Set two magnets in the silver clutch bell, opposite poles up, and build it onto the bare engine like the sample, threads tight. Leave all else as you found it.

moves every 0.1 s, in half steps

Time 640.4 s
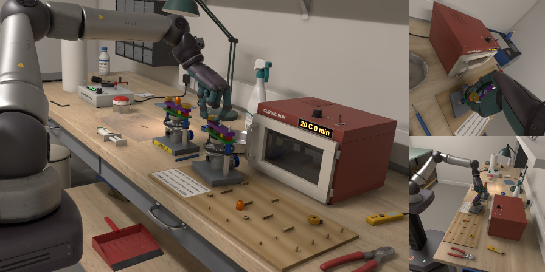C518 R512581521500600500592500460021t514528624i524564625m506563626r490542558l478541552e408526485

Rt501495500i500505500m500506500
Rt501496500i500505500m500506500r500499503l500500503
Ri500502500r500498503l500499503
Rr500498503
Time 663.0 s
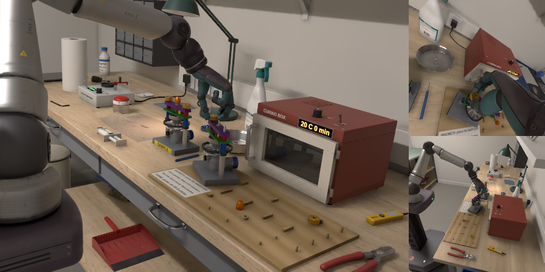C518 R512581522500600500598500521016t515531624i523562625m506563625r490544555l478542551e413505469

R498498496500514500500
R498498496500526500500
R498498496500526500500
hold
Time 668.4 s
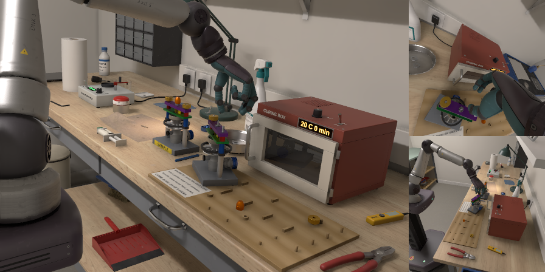C518 R525573507498600500598502519036t515521625i523572625m506573625r490540566l479539559e422499462

R588494388501424496500e618434377
R583494394501428496500e608458396
R582492398501430496500e605476417
R583492397500430497500e604494439
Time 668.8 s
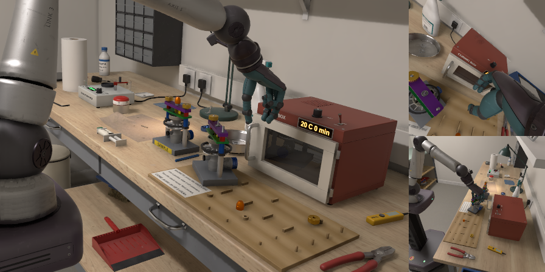C518 R539573490499600500583501556036t515521625i523572625m506573625r490540566l479539559e440491445

R587494393503426497500e612508454
R593496384503420497500e625526466
R599500377503416497500
R602508374501414499500
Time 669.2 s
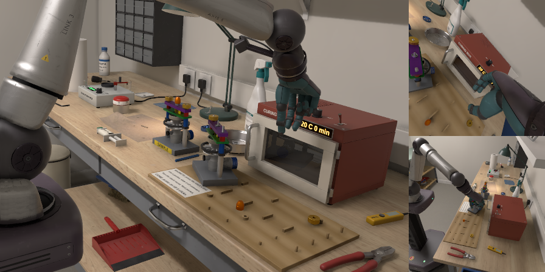C518 R553572474499600499552501585036t515521625i523572625m506573625r490540566l479539559e459493439

R598526378503418500500
R584556390503426500500
R564586412503442500500
R541616442
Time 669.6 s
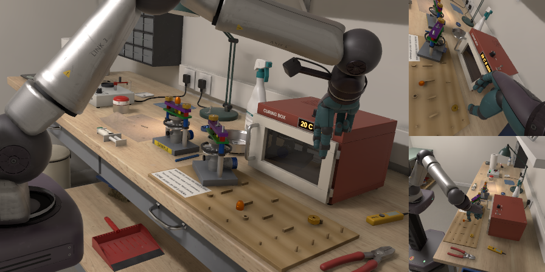C518 R568579456500600500513500599036t515521625i523572625m506573625r490540566l479539559e483506434

R522628468e566560494
R507626487500494500500e547550506
R500610494e536540509
R498584496e524530506
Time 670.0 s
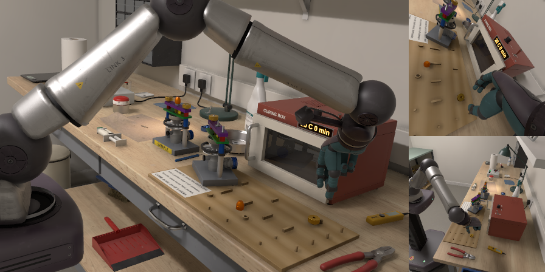C518 R571599453499600500506500600036t515521625i523572625m506573625r490540566l479539559e492514433

R497556497
hold
R497512500
hold
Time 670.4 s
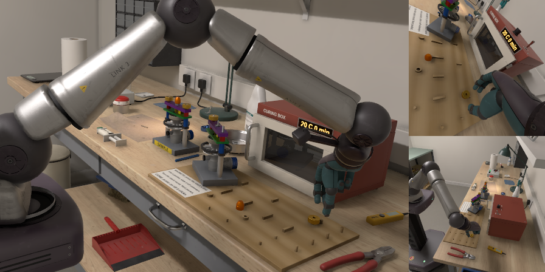C518 R571606452499600500506500600036t515521625i523572625m506573625r490540566l479539559e494517433

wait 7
R497498500
hold
hold
R489512506
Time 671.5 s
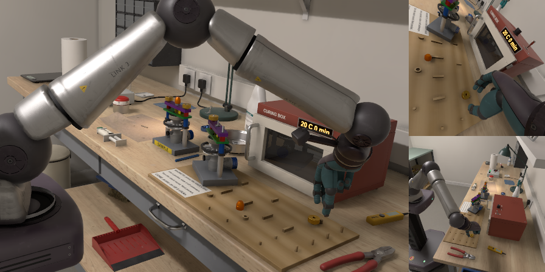C518 R571606453499600500506500600036t515521625i523572625m506573625r490540566l479539559e494517433

R480524509
R478534512
R480536509
R487536505
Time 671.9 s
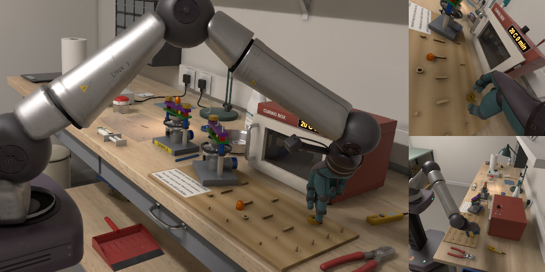C518 R568611454499600500506500600036t515521625i523572625m506573625r490540566l479539559e494517434

R493532502
hold
R499510499
hold
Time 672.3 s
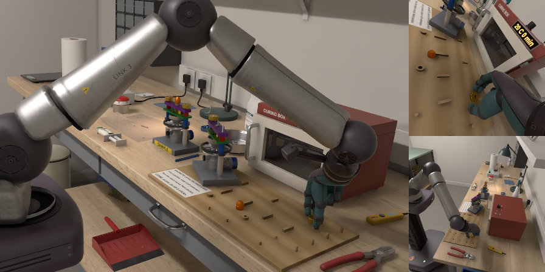C518 R567615455499600500506500600036t515521625i523572625m506573625r490540566l479539559e495518434

Rt500506500i500496500m500495500
hold
Rt500505500i500496500m500495500
Rt500505500i500496500m500495500
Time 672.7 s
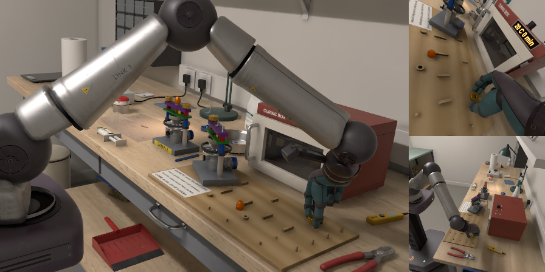C518 R567615455499600500506500600025t515527625i523568625m506567625r490540566l479539559e495518434

Rt500505500i500496500m500495500
Rt500505500i500496500m500495500
Rt499500500i500496500m500499500
Rt500503499i501500500m500499499
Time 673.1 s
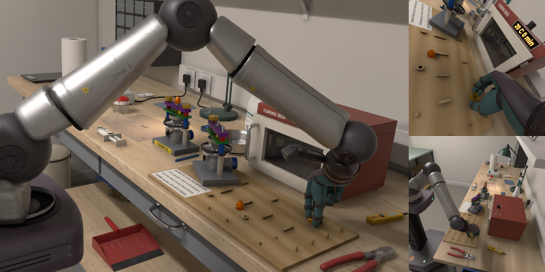C518 R567615455499600500506500600020t515529625i524564625m506564626r490540566l479539559e495518434

Rt500508498i500499500m500497499r500500499
Rt501512497i499497499m500495498r500500497l500500497
R497496500t501513496i499495498m500494497l501500497
R497482500t501511496m500493497r500500497
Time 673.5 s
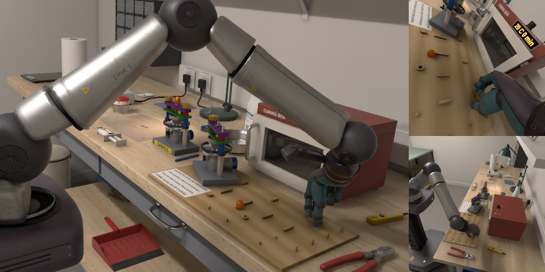C518 R567615455499600500506500600017t516532624i524565625m506564625r490540563l479539557e495518434

R497462500t500511497i499494499r500500497l501501498
R499432499r500500497l500500498
R492406503500496500500r500500497l500500498e469466504
R463398531500482500500i499495498r500500497l500500498
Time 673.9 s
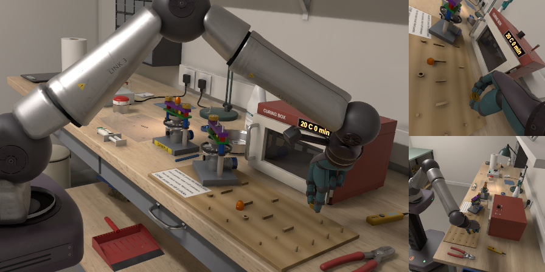C518 R567607455499600500506500600017t516532624i524564626m506563625r491540560l479540554e492514434

R427400563500464500500
R395410591500448500500r500501498l500501498
R380418604500440500500
R372422610500436500500e430456528
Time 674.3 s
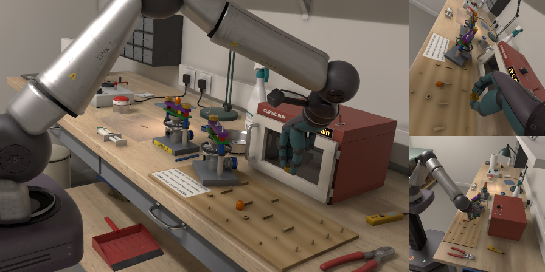C518 R552590469500600500478500598017t516531624i523564625m506563625r491541557l479541552e482506437

R371424612500434500500r499501499l500501499e432462529
R369424613500434500500e436468527
R370426609501434501500e441474524
R381432600500440503500r500502499
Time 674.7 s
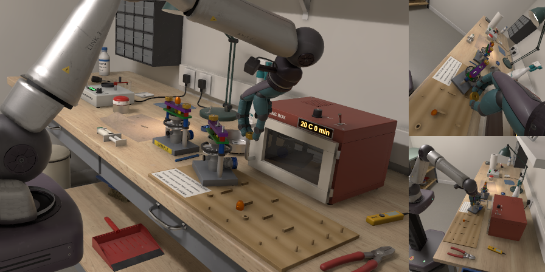C518 R531578487500600500445500583017t516531624i523564625m506563625r490541557l478542551e471500441

R395442588500448503500
R423464565500462500500
R448484541500474500500
R471496522
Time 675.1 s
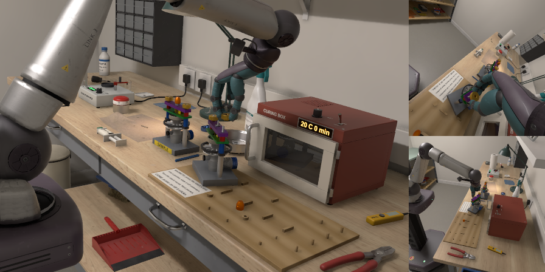C518 R519573497500600500429500570017t516531624i523564625m506563625r490543556l478542551e465498444

hold
hold
hold
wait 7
R500500494
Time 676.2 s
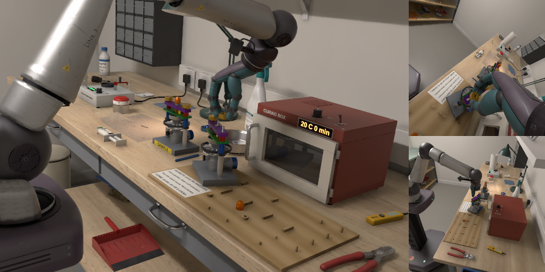C518 R518573498500600500428500569017t516531624i523564625m506563625r490543556l478542551e465498444

hold
hold
hold
hold
R500506497
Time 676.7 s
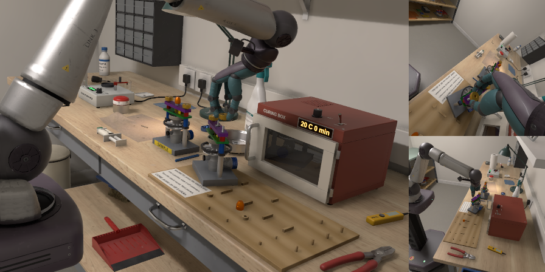C518 R518573498500600500428500569017t516531624i523564625m506563625r490543556l478542551e465498444

R501514496500500503500
R501518496
R501518496
hold
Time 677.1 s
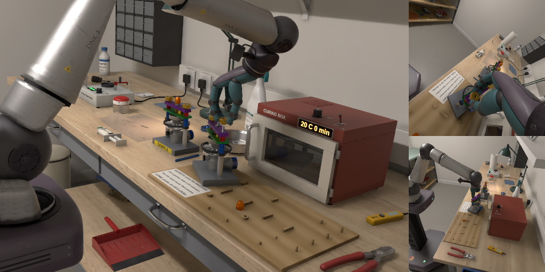C518 R518576497499600500428499569017t516531624i523564625m506563625r490543556l478542551e466499444

hold
hold
hold
R498504496
R497508497
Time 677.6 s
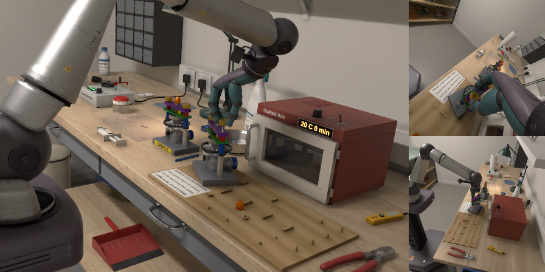C518 R518577497499600500428499569017t516531624i523564625m506563625r490543556l478542551e466499445

R497510497
R497510497
Rt501512497m500495499
hold
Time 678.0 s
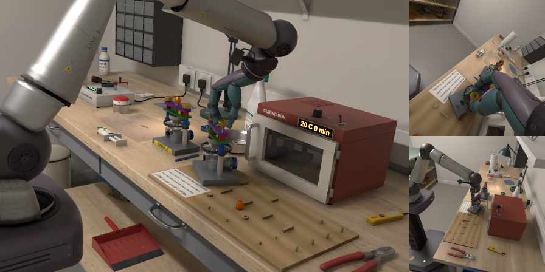C518 R518578497499600500428499569017t516531625i523564625m507563625r490543556l478542551e467499445

hold
hold
R500500497
R500494497
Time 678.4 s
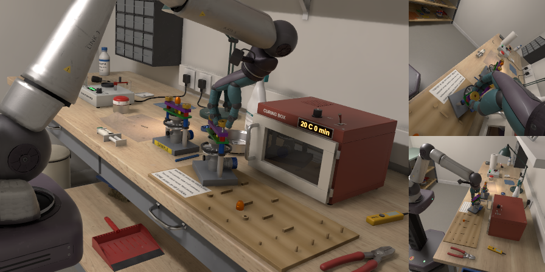C518 R518578497499600500428499569017t516532625i523564625m507563625r490543556l478542551e467499445

R501494499
hold
hold
Rt500510497
Rt499508497i500496499m499495498
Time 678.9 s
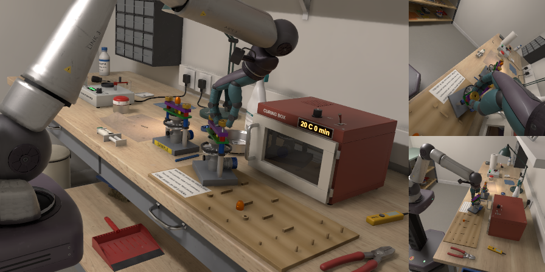C518 R518577497499600500428499569017t516532625i523564625m507564626r490543556l478542551e467499444

Rt499508498
Rt500508498
hold
hold
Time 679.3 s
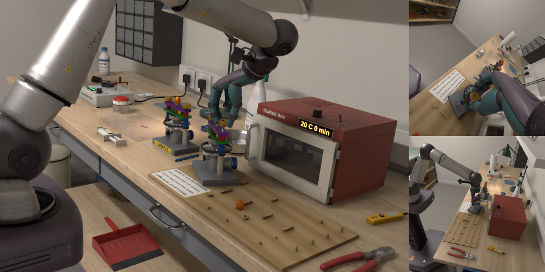C518 R518577497499600500428499569018t515531624i524564625m506564625r490543556l478542551e467499445

R500498500
R500498503
R499498504t501509497i499496499
hold
Rt500510497
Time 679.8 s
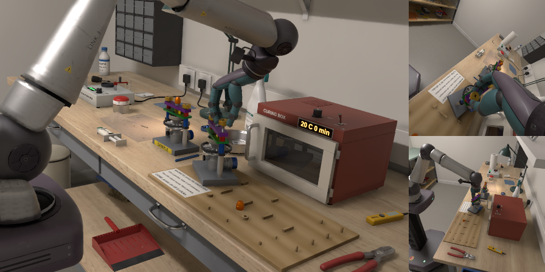C518 R518577498499600500428499569017t516532624i524564625m506564625r490543556l478542551e467499445

Rt500509498
hold
hold
R500500497
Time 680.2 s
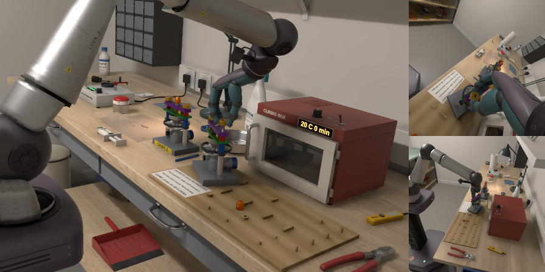C518 R518577498499600500428499569017t516532624i524564625m506564625r490543556l478542551e467499445

R500502497
R500504497
R500506497
hold
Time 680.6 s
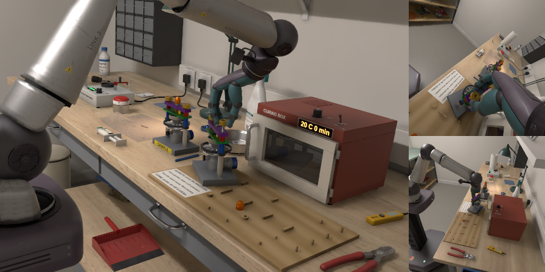C518 R519577498499600500428499569017t516532624i524564625m506564625r490543556l478542551e467499445

R500506497t500510497i499495499
Rt500511497m500494498
hold
Ri499494499
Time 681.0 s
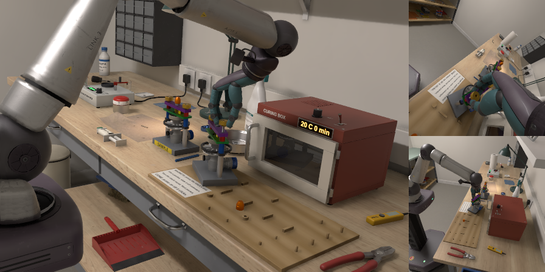C518 R519578498499600500428499569017t515532624i524564625m506564625r490543556l478542551e467499445

hold
hold
R497502497
R497500497
hold
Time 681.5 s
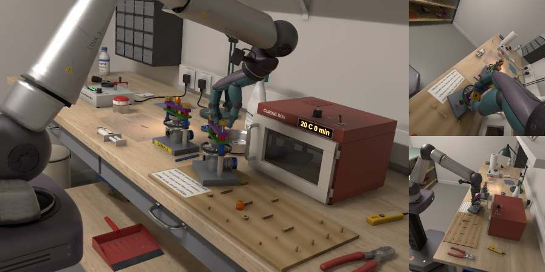C518 R519578498499600500428499569017t515532624i524564625m506564625r490543556l478542551e467499445

R498500496
R497500494
hold
R497502494
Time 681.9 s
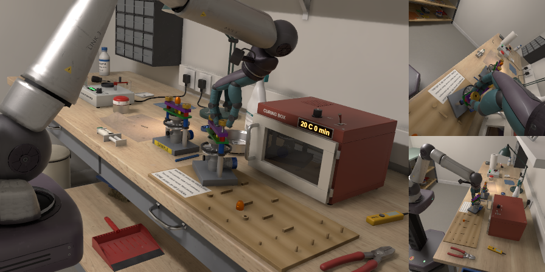C518 R518578498499600500428499569017t515532624i524564625m506564625r490543556l478542551e467499445

hold
hold
hold
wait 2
R499502499
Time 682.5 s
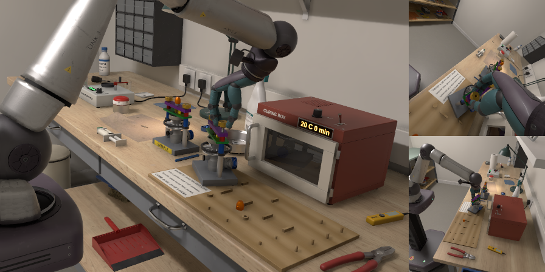C518 R518578498499600500428499569017t515532624i524564625m506564625r490543556l478542551e467499445

R499504499
R499506499
hold
hold
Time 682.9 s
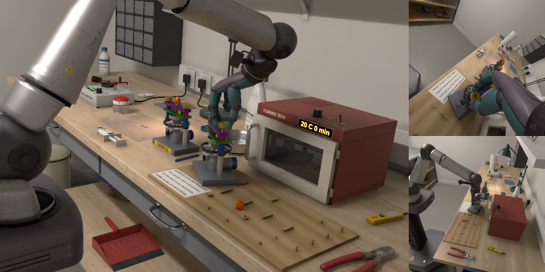C518 R518579498499600500428499569017t515532624i524564625m506564625r490543556l478542551e467499445

hold
R500500497
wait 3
R499506499
R499512499500502500500t502511497i499494498
R499512499500522500500
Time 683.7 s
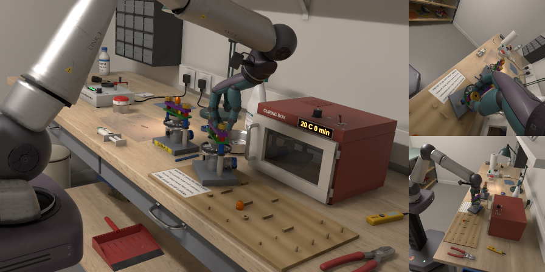C518 R518580498499600500428499569017t515532624i524564625m506564625r490543556l478542551e467499445

R500506497501544499500
R500502497501572499500e450468480
R500502497500592500500
R498502496500604500500
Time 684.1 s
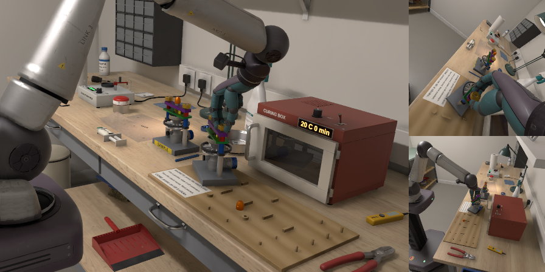C518 R518581498499600500453500588017t516531624i524563625m506563625r490543556l478542551e461495442

R498502496500610500500
R498502496500612500500
R498502496501610499500
R498502496501600499500
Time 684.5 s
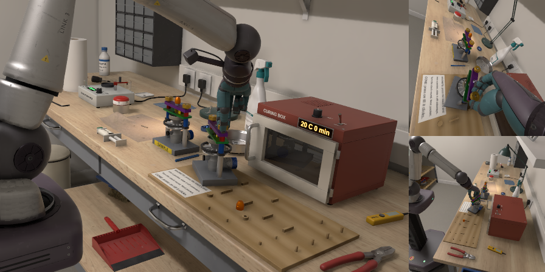C518 R518581498499600500510500599017t516531624i524563625m506563625r490543556l478542551e448489436

R498502496501590499500
R500502497501578499500
R500502497501568499500
R500502497501560499500t500511497m501495498
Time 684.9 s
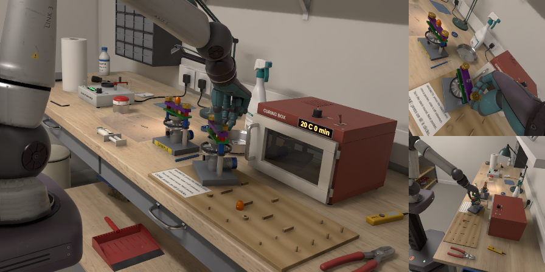C518 R518581498499600501553500585017t516531624i524563625m506563625r490543556l478542551e440487433

R500502497500556500500e459498517
R500502497500554500500
R499502499500550500500
R499502499500548500500
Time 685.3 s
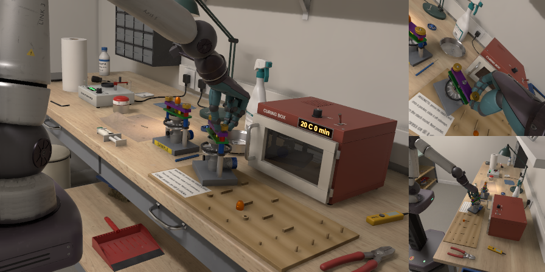C518 R518581498499600501575500566017t516531624i524563625m507563625r490543556l478542551e434487436

R500502497499546499500
R500502497499546499500
R500502497499544499500
R500502497500544500500
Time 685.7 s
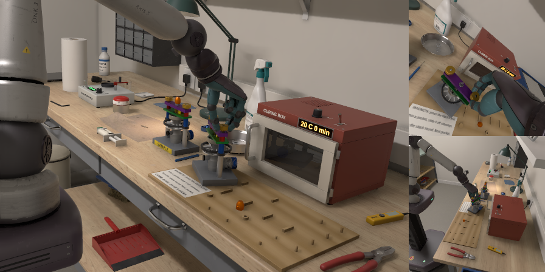C518 R518581498500600501588500548017t515531624i524563625m507563625r490543556l478542551e427489442

R500502497500546500500
R500502497500550500500
R500502497499554499500
R500502497499562499500
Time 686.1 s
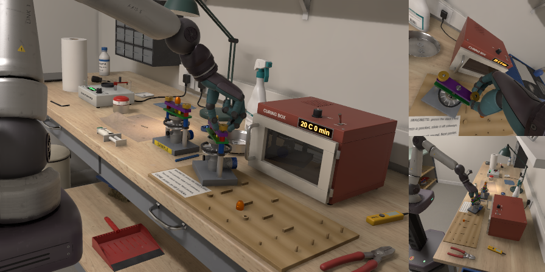C518 R518581498500600501598500521017t515531624i524563625m507563625r490543556l478542551e419494453

R500502497499570499500
R500502497500580500500
R499502499500590500500
R499502499500600500500
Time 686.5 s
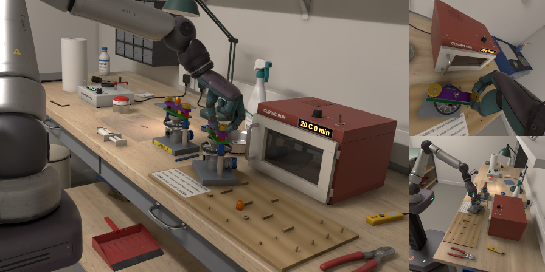C518 R518581498500600501598500480017t515531624i524563625m507563625r490543556l478542551e411506468

R499502499499604499500e501614608
R499502499499610499500
R499502499499610499500
R500502497500604500500
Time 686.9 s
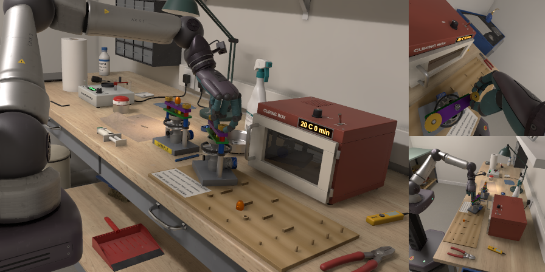C518 R518581498501600500571499430017t515531624i524563625m507563625r490543556l478542551e413522484

R500502497500590500500
R500502497499562501500
R498502496499536501500t502509498i499496499m500496499
Rt501503500i500499500m500499500
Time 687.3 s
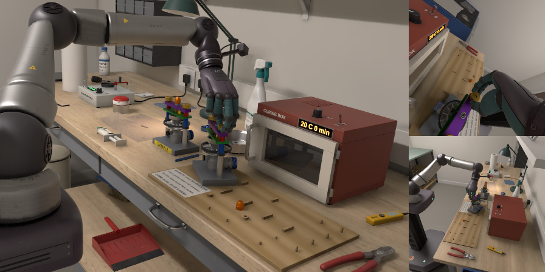C518 R518581498501600500541499409017t514531624i524563625m507563625r490543556l478542551e421529490

Rt500499500i500501500m500501500
Rt500497500i500503500m500503500
Rt500495500i500505500m500505500
Rt500494499i500506500m500505500r500498504l500500503
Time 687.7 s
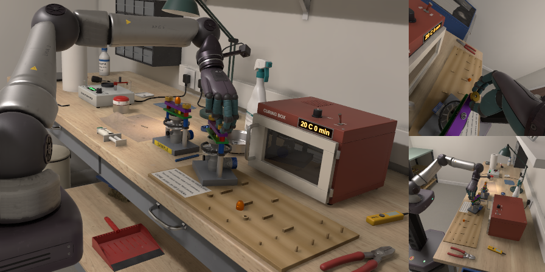C518 R518581498501600499537499407024t515527625i524566625m507566625r490543556l478542551e422530490

Rt500496499i500503500r500499503l500499503
Rr500498507l501498506
Rt501500500r500499505l500499503
Rm499500500r500500504l500500503
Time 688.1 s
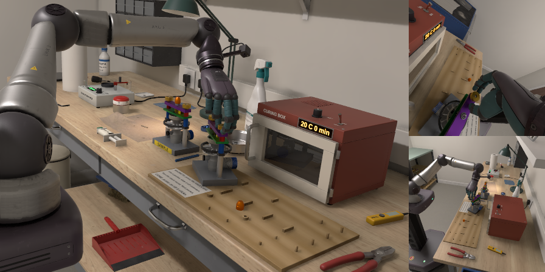C518 R518581498501600499537499407031t515524624i524569625m507570625r490540563l478540557e422530490

Rr500500502l500500502
Rr500500502
hold
Rl501500501
hold
R500498497500494500500l500499501
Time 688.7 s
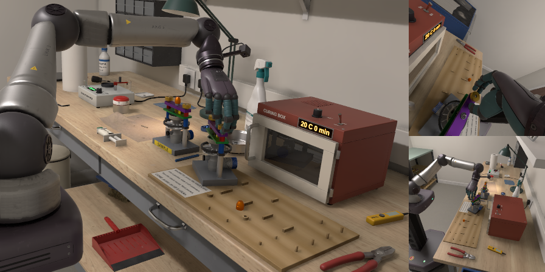C518 R518581498501600499537499407031t515524624i524569625m506570625r490541566l479540559e422530490

R500496497501472501500
R501492496501442501500
R501492496501408501500e432442453
R500494494500382500500
